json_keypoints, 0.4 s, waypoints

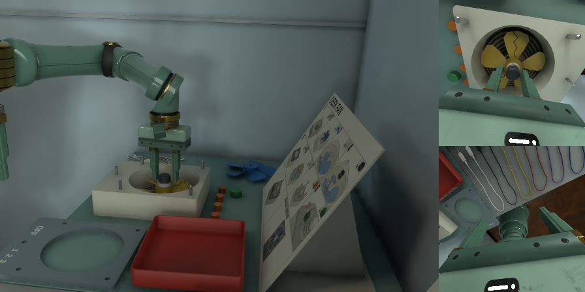R 440 -87 1014, 0 0 -100, 0 -100 0, 110. L 441 395 849, 0 0 -100, -99 -14 0, 38. Base. Camera 861 -351 1205, -34 89 -31, 93 37 3
{"right": {"points": [440.6, -86.6, 1133.9, 440.4, -21.7, 1013.8, 440.4, -151.7, 1013.9]}, "left": {"points": [440.8, 394.9, 968.6, 411.8, 390.5, 848.7, 469.6, 399.0, 848.6]}, "base": [0.0, 0.0, 0.000]}

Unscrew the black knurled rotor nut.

{"right": {"points": [440.6, -86.6, 1134.0, 440.5, -21.6, 1014.0, 440.5, -151.6, 1014.0]}, "left": {"points": [440.1, 394.8, 968.3, 419.8, 416.0, 848.4, 459.7, 373.4, 848.3]}, "base": [0.0, -0.1, 0.000]}
